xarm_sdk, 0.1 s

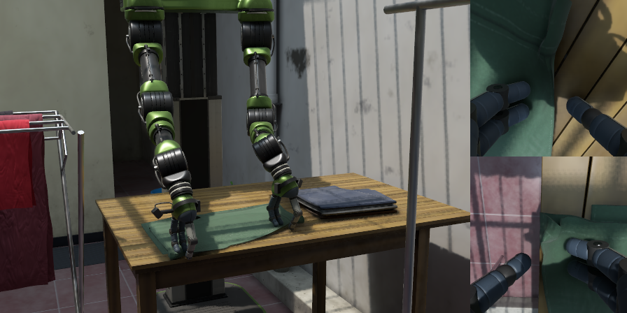R 765 -290 819, 0 0 -100, -99 -14 0, 33, tips 0 -25 146, 12 24 147, -12 25 147. L 662 57 819, 0 0 -100, 92 39 0, 34, tips 0 26 146, 12 -25 147, -12 -25 146. Base. Camera 2100 -666 1328, -92 36 -18, 37 93 -1
right.set_servo_cartesian([765.2, -290.4, 818.6, 179.7, 0.0, -82.2])
right.set_gripper_position(221)
right.move_thumb(0.0, -25.3, 145.6)
right.move_index(11.5, 24.4, 147.0)
right.move_middle(-11.5, 24.8, 146.5)
left.set_servo_cartesian([661.8, 57.5, 819.3, -179.9, -0.1, 112.9])
left.set_gripper_position(228)
left.move_thumb(0.0, 25.6, 145.6)
left.move_index(11.5, -25.4, 146.6)
left.move_middle(-11.5, -25.3, 146.5)
base.move(0.0, 0.0, 0.0)

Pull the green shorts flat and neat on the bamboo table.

right.set_servo_cartesian([762.5, -291.5, 818.0, 179.9, 0.1, -82.3])
right.set_gripper_position(156)
right.move_thumb(0.0, -20.3, 145.6)
right.move_index(11.5, 18.4, 147.0)
right.move_middle(-11.5, 19.8, 146.5)
left.set_servo_cartesian([659.6, 57.1, 818.4, -180.0, -0.1, 112.9])
left.set_gripper_position(166)
left.move_thumb(0.0, 20.6, 145.6)
left.move_index(11.5, -20.4, 146.6)
left.move_middle(-11.5, -20.3, 146.5)
base.move(0.2, 0.0, 0.0)
